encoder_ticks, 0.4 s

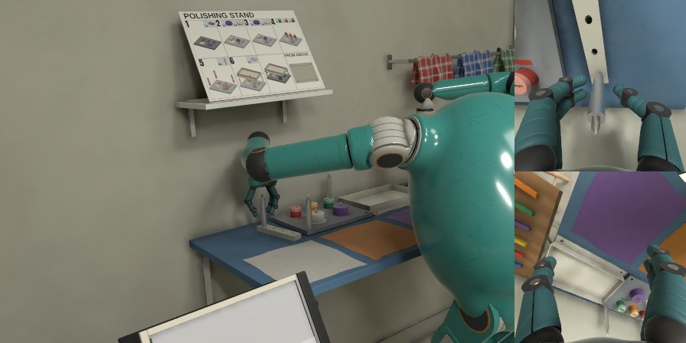R joints 111 70 -79 110 103 -86 -72, 464 -180 181, 0 0 -100, -73 68 1, 126, tips 0 -75 146, 12 74 147, -12 74 147. L joints 68 70 -40 82 -102 91 125, 556 401 72, 5 0 -100, -19 98 -1, 38, tips 0 28 145, 12 -27 146, -12 -27 146. Torso joints 428. Base. Camera -974 928 558, 93 -31 -21, -33 -94 -7
3314,2842,1145,3304,3214,1067,1224,126,0,-75,146,12,74,147,-12,74,147,2821,2849,1597,2978,890,3088,3465,38,0,28,145,12,-27,146,-12,-27,146,428,0,0,2048

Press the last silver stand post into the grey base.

3314,2842,1145,3304,3214,1067,1224,126,0,-75,146,12,74,147,-12,74,147,2821,2850,1597,2979,889,3087,3464,29,0,24,145,12,-22,146,-12,-23,146,428,0,0,2048
